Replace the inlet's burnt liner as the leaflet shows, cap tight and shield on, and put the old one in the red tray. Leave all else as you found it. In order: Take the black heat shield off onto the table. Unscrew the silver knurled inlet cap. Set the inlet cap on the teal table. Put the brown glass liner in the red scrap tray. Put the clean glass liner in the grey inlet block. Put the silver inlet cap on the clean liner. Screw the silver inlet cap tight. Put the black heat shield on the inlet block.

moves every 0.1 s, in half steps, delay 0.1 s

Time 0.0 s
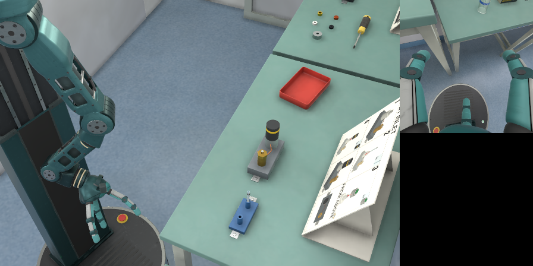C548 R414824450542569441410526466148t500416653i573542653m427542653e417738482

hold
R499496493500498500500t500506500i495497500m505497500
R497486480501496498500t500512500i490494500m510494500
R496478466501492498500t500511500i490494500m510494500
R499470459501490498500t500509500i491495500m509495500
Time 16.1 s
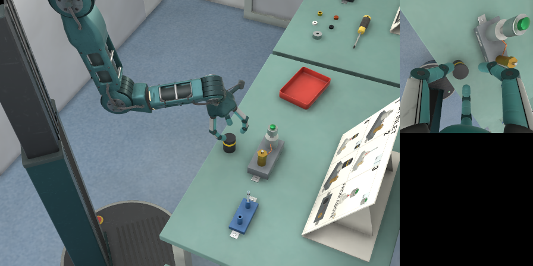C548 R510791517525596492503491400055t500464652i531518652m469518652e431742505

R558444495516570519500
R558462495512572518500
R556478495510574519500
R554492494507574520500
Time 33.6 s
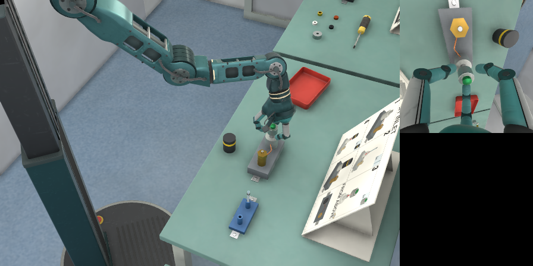C548 R539792513492598519462479590045t500469652i526515652m473516652e472722511

R497500501500612500500t500500501
R499500502500612500500
R499500502500612500500
R499498502500612500500
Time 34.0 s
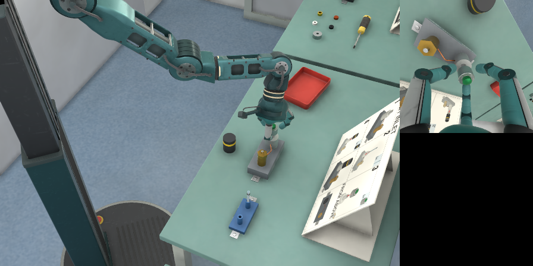C548 R539792513511598518549479585045t500469653i526515652m473516652e478717512

R497498501502614501500
R499498502502614501500
R500500500502612501500
R500500500500612500500
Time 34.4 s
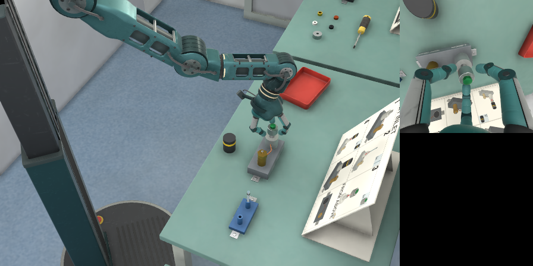C548 R539791514520598507593479531045t500469653i526515652m473516652e480714510

R499500502500612500500
R501500503502612501500
R502500501502614501500
R502500501500612500500
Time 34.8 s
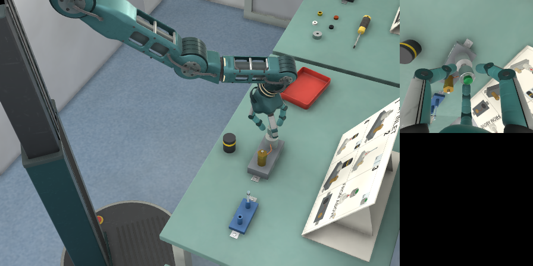C548 R539791514519598490586479453045t500469653i526515652m473516652e480715509

R502500501500612500500
R502500501501612498500
R503500499501614498500
R501500498501614498500
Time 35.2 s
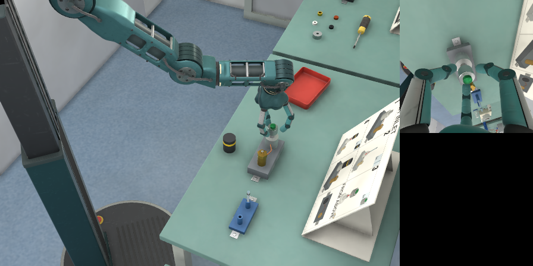C548 R539791514503598479514479403045t500469653i526515652m473516652e475720507

R501500498500612500500
R502500501500612500500
R503500499501612498500
R501500498501610498500
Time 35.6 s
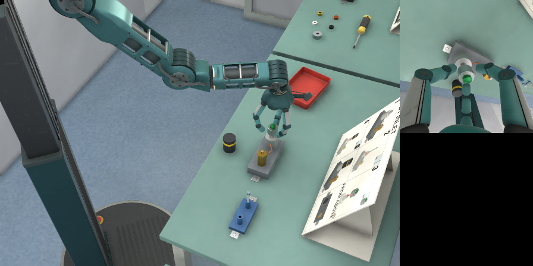C548 R539791513488598482446478419045t500469653i526515652m473516652e471723507

R500500500501594498500
R502500501500572500500
R500502500500542500500
hold
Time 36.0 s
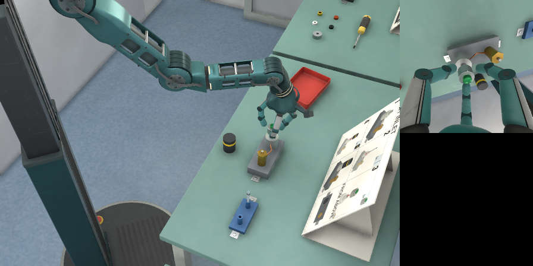C548 R540791513480598494407479471045t500469653i526515652m473516652e469725508

hold
hold
Rt500505500i496498500m504498500
hold
